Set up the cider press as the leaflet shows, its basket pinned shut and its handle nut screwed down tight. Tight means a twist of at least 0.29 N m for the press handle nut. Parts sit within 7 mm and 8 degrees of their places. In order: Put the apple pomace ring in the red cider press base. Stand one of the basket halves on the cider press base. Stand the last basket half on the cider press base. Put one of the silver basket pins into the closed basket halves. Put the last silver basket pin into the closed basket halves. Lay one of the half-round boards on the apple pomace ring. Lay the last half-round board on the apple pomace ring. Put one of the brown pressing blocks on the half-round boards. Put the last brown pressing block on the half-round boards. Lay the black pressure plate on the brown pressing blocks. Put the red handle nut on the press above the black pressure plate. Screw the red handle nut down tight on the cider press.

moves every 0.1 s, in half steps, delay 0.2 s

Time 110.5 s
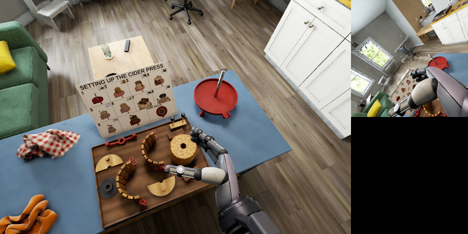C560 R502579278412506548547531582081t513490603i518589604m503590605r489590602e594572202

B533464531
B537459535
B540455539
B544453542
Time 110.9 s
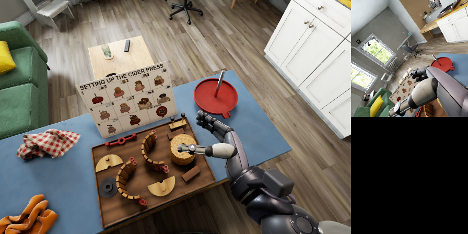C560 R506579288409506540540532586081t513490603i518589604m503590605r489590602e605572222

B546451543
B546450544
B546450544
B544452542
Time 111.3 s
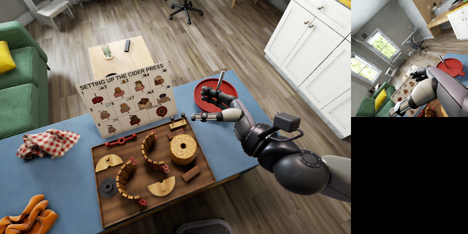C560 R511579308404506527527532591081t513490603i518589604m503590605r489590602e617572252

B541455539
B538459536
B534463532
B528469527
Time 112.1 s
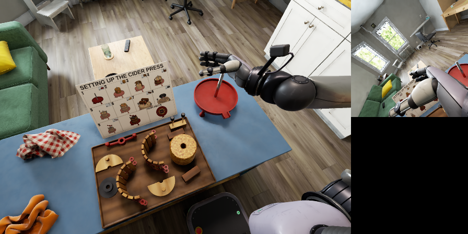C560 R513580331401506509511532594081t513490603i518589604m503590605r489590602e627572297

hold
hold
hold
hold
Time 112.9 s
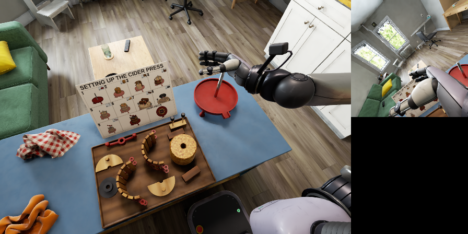C560 R513584330401511508512532594076t513496604i518582605m503586605r490584602e627573298

R494618497489494465500t500503500i500497500m500496500r500495500
R494626497488494463500t500500499i500499499m500496499
R493628495487492461500t500501499i500498498m500496499
R493630495487492461500i500501498m500499500r500499500
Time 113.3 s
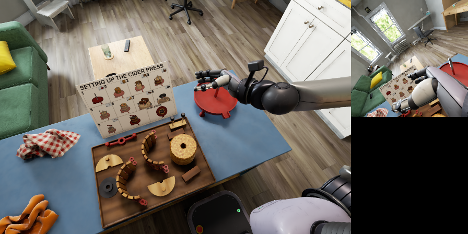C560 R513605330405531504515536592067t513500605i517578607m503581605r490579602e624573301

R493630495487492461500t500513501i500501500m500496501
R493630495490494462500t500501500i500503499m500498500
R493630495496494461500t500505500i500498499m500498500
R492630493505494460500t500511500i500492500m500497500
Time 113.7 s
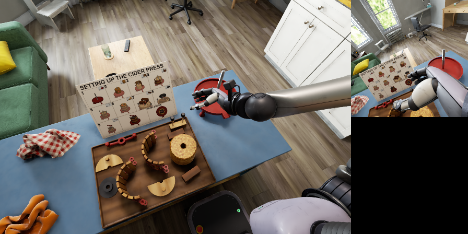C560 R512625329413549497519538590060t513506605i517579607m503578605r490579602e617575305

R492630493509492460500t500496499i500500499m500499500
R492630493511492459500t500493500m500501500
R492628493510494462500i500503499m500501500
R492630493510494462500m500501500
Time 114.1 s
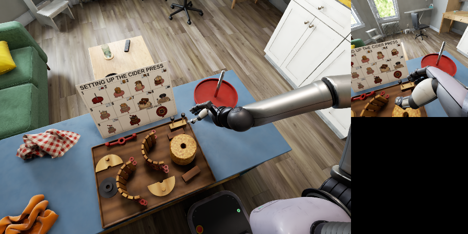C560 R511651328429571496524529593061t513504605i518577605m503577605r490579602e603577308

R492626493510494462500
R492618493509494464500
R494594494509494472500
R495568496507496480500
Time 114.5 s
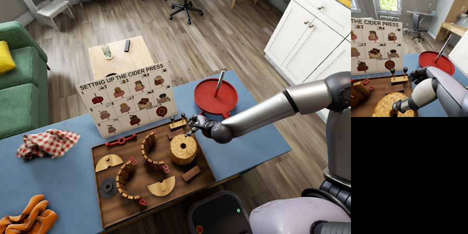C560 R510673328446584498525518595063t513501605i518577605m503578605r490579602e586583310

R498538497505498488500
hold
hold
hold
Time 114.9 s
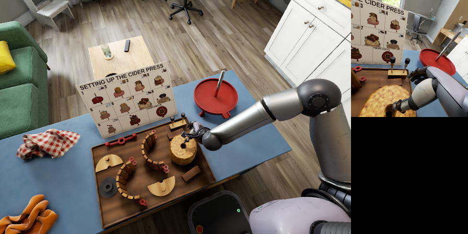C560 R510680327453588500525514596063t513501605i518577605m503578605r490579602e579588309

hold
hold
hold
R498498497
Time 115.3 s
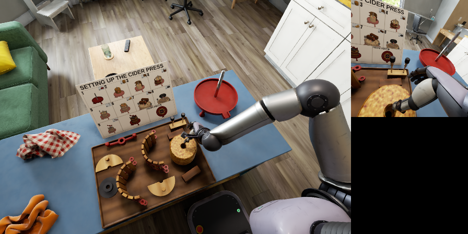C560 R510680327453588500525514596063t513501605i518577605m503578605r490579602e579588309

hold
hold
hold
R496518498
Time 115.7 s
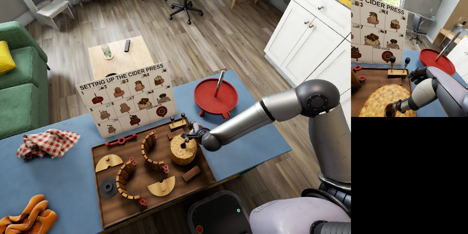C560 R510680327453588500525514596063t513501605i518577605m503578605r490579602e579588309

R491538496
R490554494
R490558494
R495552496
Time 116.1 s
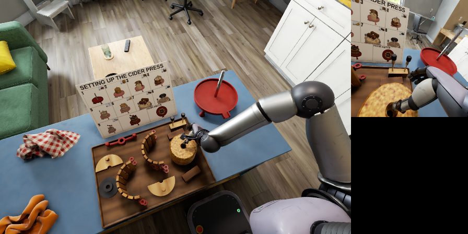C560 R508686327453588500525514596063t513501605i518577605m503578605r490579602e576591310

R498544497
R499528498498500501500
hold
hold
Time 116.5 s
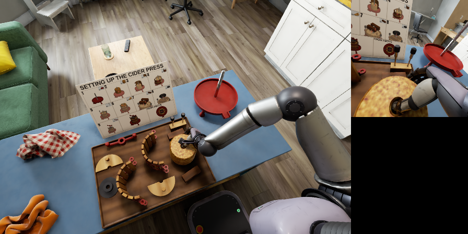C560 R508693326453588500525514596063t513501605i518577605m503578605r490579602e572597311

hold
hold
Rt500506500i500494500m500492500r500492500
Rt500510500m500489500r500488500
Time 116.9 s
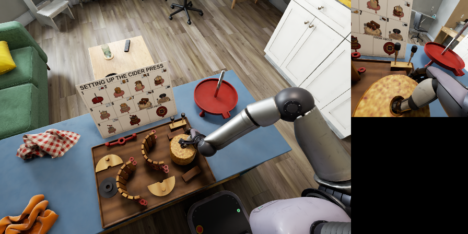C560 R508694326452588499525515596063t513501605i518577605m503577605r490578602e572597311

Rt500510500i500494500m500495500r500494500
Rt500497500i500494500m500496500r500495500
Rt500502500i500497501m500498500r500496500
Rt500513499i500493500m500495499
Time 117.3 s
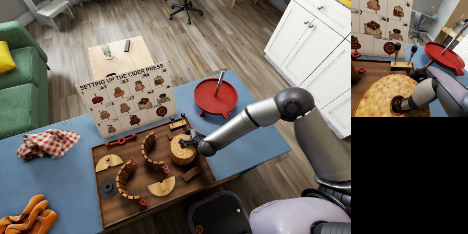C560 R508694326452588499525514596052t513506605i517570605m503571605r490569602e572597311

Rt501525497i500489499m500493499
Rt501526496i500488498m500492498r500496499
Rt502527495i500486497m500489498
Ri499485497r500495499
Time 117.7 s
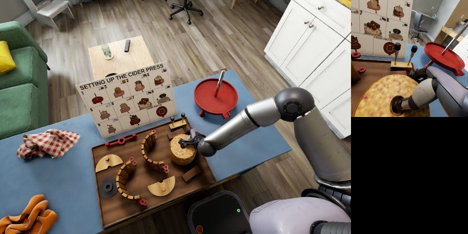C560 R508694326452588499525514596048t513508605i518567606m503569605r489567602e572597311

hold
Ri499486498
R502498499500500500500
Rt502525496i500488498
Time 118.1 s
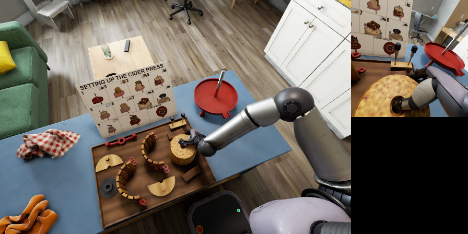C560 R508694326452588499525514596047t513508605i517567605m503568605r489566602e572597311

Rt502522497m501491499r500496500
Rt501521497i500489498
Rt501520498i499490499m500492499r501497500
hold
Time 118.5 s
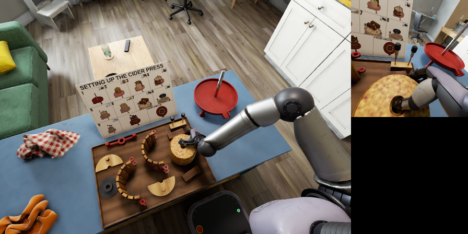C560 R508694326453588500525514596048t513507605i518566605m504568606r489566602e572597311

R500496500t501521497
R500484500t501523497i500489498m500491498r500496499e511494503
R500470500
R500454500
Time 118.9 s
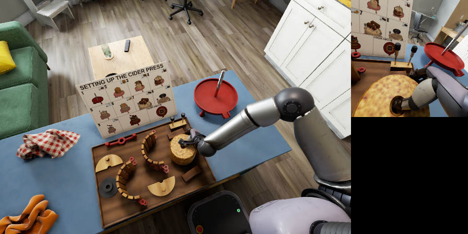C560 R508693326453588499525514596048t512507605i518566605m503568606r490566602e572597311

R501444497
R501444495t506523497i499490499m501491498r500496500
R502446496
R503462498t507524497
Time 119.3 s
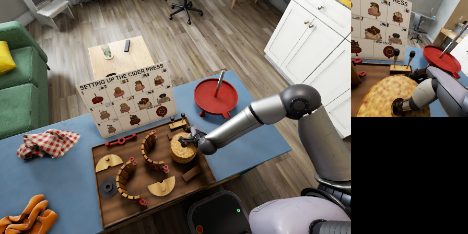C560 R508687327453588500525513596048t510507604i518566605m503568605r489567602e575593310

hold
R502488496t507524496i499489498
Ri499488498m500490498
Rt506524496r500495499
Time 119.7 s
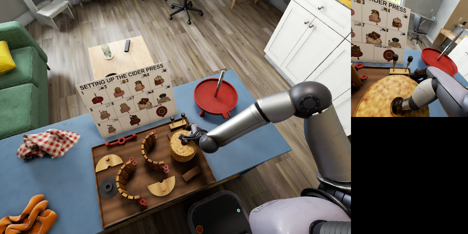C560 R508683327453588500525513596048t512507605i517567605m503569605r489566602e577590310

Ri500488498
R502492499496500500500t505522497i500489498m501491498
R503490501t504520498i500490499r501496499
R509474508t504519498i500491499
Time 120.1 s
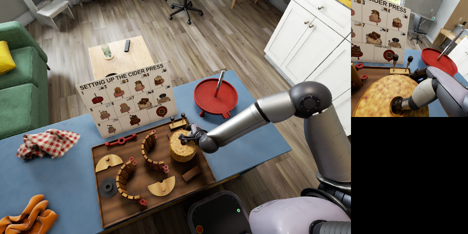C560 R508683327453588500525513596048t512507605i517567605m503569605r489566602e577590310

R518452519497504502500m500492499r501497499
R529424534497506502500t505525496i499488498m500491498
R539402547497508502500t505527495i499487498m500490498r500496500
R544386556497508499500
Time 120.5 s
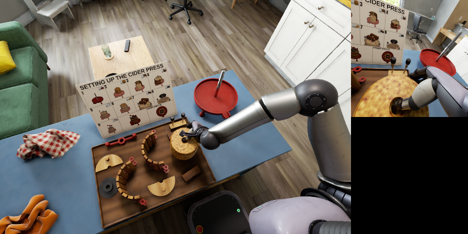C560 R510677330453588500527515595048t512507605i517567605m503569605r490566602e582587310

R546380559497510499500
R544378560496510500500t505524496i500488498
R546378559496510500500t505522497i500489499m501491498
R548380562496510500500t505520498i500490499
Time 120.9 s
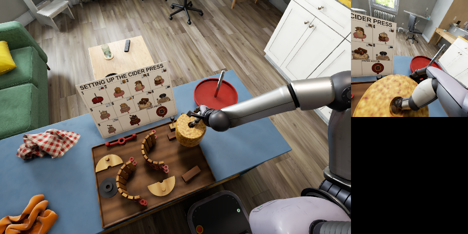C560 R517658340453588502532515594048t512508605i517567605m503569605r489566602e595579308

R551384565496512500500t505518498i500491499
R554390573497512502500m501492499
R557396578498514501500t505521497i499490498m501491498
R564408586497514499500t505525496i499487498m500490498
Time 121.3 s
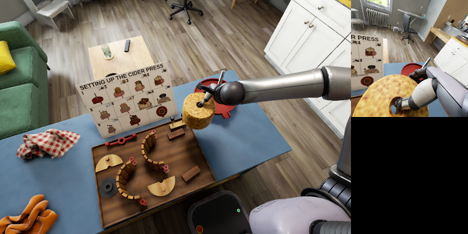C560 R526639352453588504538516591048t513507605i518567605m503569605r489566602e606576307

R568418590497516499500t505526496r500495499
R572432597496516500500t504526495
R574446600496518500500
R576462604496518500500
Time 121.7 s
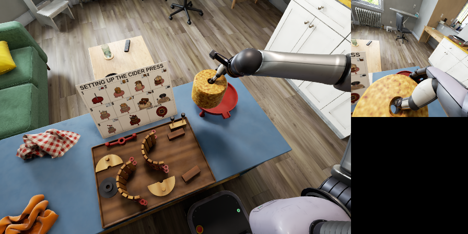C560 R537626369455589507546517587048t513508605i517567605m503569605r489566602e612577308

R577474605497518502500t504524496m501490498
R576484604497518502500t504521497i500488499r501496499
R572492597498516501500t503519498i500490499m501491499
R559498577498514501500t503518498
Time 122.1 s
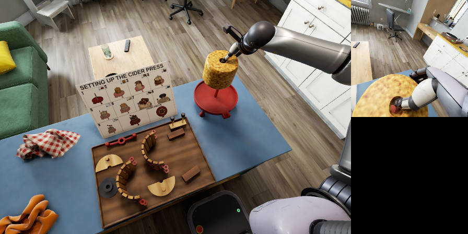C560 R550622388455589510555519581048t513508605i517567605m503569605r489566602e613582312

R544500556498510501500t503517498i500491499m501492498r500497499
R523496528
Rt504523497i499488499m501490498
Rt504525496i499487498
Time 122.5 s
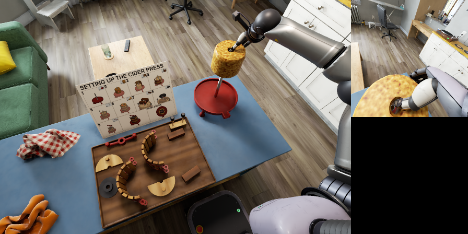C560 R558623400456589512560519578048t512507605i518567605m503569605r489566602e610587316

Rt505526496i499486498m500489498r501496500
R501492495t505524496i500487498
Rt505522497i500488498m500490498
Rt505521497i499489498
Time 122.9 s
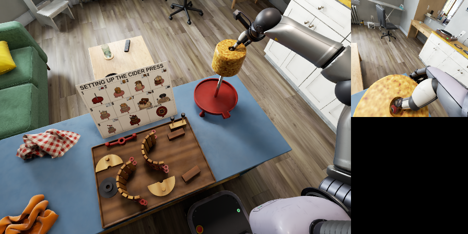C560 R558623400456589512560519577048t512508605i517567606m503569605r489567602e610588316

Rt504520497m501491498
R499490491t504519498i499490499
hold
Rt505524496i500487498m501490498
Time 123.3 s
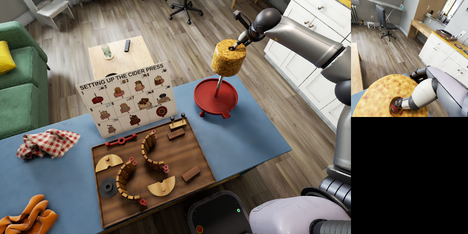C560 R558623400456589512560519577048t513507605i517567605m503569605r490566602e610588316

R500490493t505527495i500486498m500489498
Rr500495499
hold
Rt504524496i499487498r500496499
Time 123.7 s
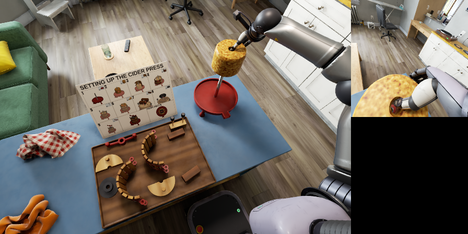C560 R558623400456589512560519577048t513508605i517567605m503569605r489566602e610587316

R500496493t504521497i499489498m501490498
R499510494494500501500t504519497m501491498
R500514496491500501500t504519498i500490499
Rt504519498
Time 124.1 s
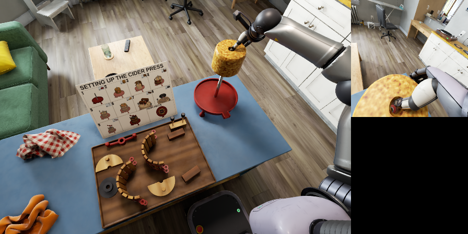C560 R558624400456589512560519577048t513507605i517567605m503569605r489566602e610588316

R500498496r500497500
Rt504525496i499487498m501490498r500496500
Rt504527495i499486498m501489498
hold
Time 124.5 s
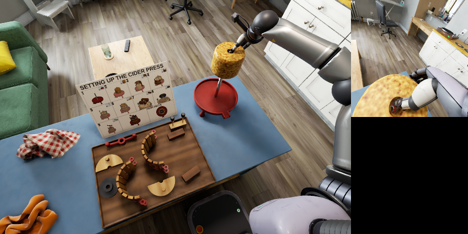C560 R558626400457590509560521577048t513507605i517567605m503569605r489566602e609589317

Ri500486498r501495499
R499498494t504524496i500487498
R499506494t504522497i500488499m500490498r501496499
R499514494497500499500t504520497i499489498
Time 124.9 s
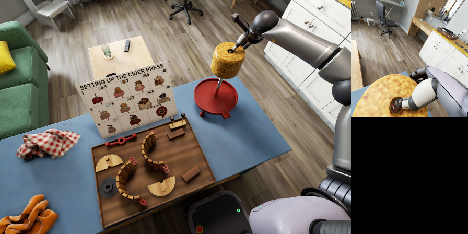C560 R558626400457590509560521577048t513508605i517567605m503569605r489566602e610589317

R500518496t504519498i499490499m500491499
R500520496t504518498m501491498r500497499
R500524493i500491499
R500532493t504521497i500489499m501490498
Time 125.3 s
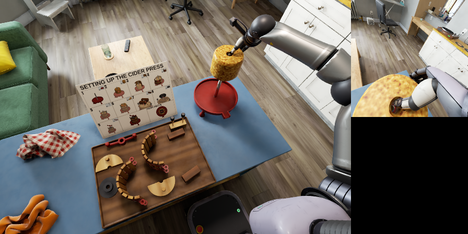C560 R558632400458590509561521577048t513507605i517567605m503569605r489566602e610590318

R500538493t504526496i500486498m501489498r500496500
R498536492
R497530490
R494518485
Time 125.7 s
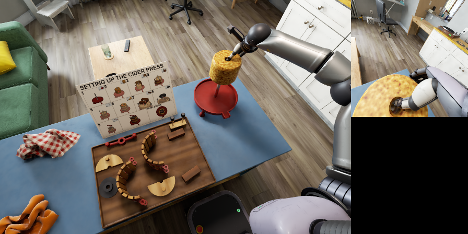C560 R558638400458590509561521577048t513508605i518567605m504569606r489566602e611592318

R493508483t504524496i499487498
R493500483t504522497i499488499m500490498
Rt504520497i499488498
Rt504519497r501496499
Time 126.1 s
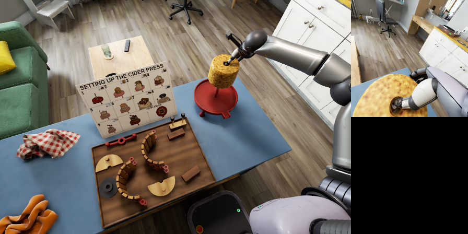C560 R558642399458590510561520577048t513509605i517569606m503570606r489567602e612592319

hold
Rt503520497i499486498m501488497
R494492490498500504500
hold
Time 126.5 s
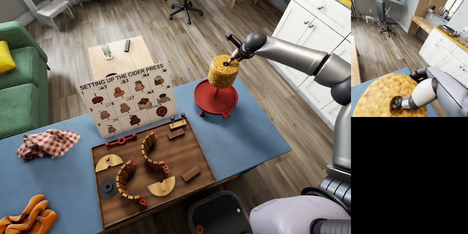C560 R558642399458590510561520577048t513509605i517569605m503570605r490567602e612592318

hold
Rt504521496i499485498
Rt503517498i499488499m500490499
Rt503514498i499490499m500491499r500496500
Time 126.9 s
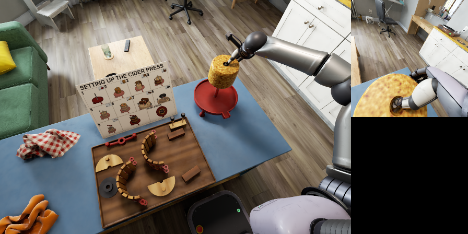C560 R558642399458590510561520576048t513509605i517569605m504571605r490568602e612592318

Rt503512499i500491500
Rt503510499i500492500m500492499r500497500
R495492491495498503500t503510499
R497490495491496508500t503510499
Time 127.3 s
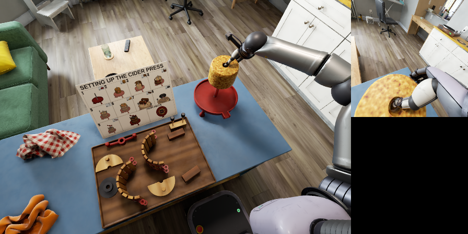C560 R557642399458590510561521576050t513508605i517570606m503571606r489568602e612592318

R499490494486492512500t502509499r501497499
R500490496482490517500
R500492496481488518500m501490498
R501492497480488521500t499508499r500498500
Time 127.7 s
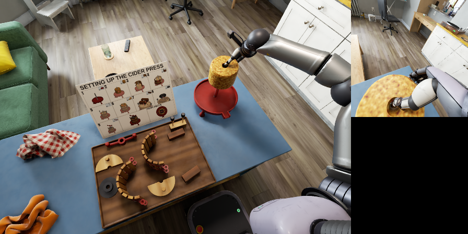C560 R558641399452588503557529577050t515508605i517570606m503572606r490568602e613594319

R502490496478488522500i499493499
R501492495478486522500t498504500i500495499m501493499r500499500
R500494496477486520500
R497500495481486518500t499497501i501499500m500496500
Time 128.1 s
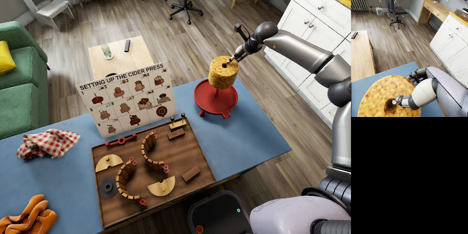C560 R559640399441580487546546576042t514515604i517568605m503571605r490567602e614598321

R497500495481486518500i501498500m500494499r500501500
R498500497479486519500
R498498497482488517500i500496500m501491499
R496498493488492511500m501490499
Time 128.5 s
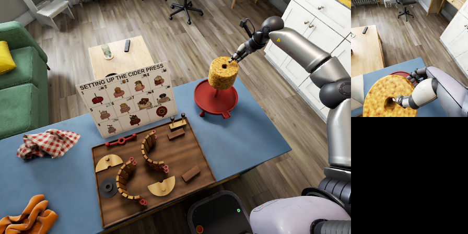C560 R560639400435572476537558573046t513512605i518568605m503573606r490567602e611603324

Ri499500500m500498500
Rm500502500
Ri500501500
hold
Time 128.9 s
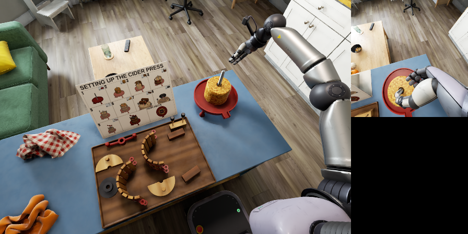C560 R559639399433568470531563571041t513512605i517566605m503565605r490567602e608606324

hold
hold
R499500498
hold
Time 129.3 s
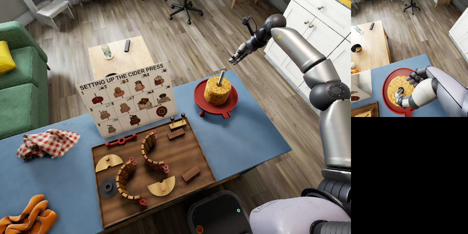C560 R559639399433567470531563571042t513512605i518566605m503566605r490567602e608606325

hold
hold
R508496509t500496499i500504500m500504500r500504500
R513494518t500494499i500506500m500506500r500506500
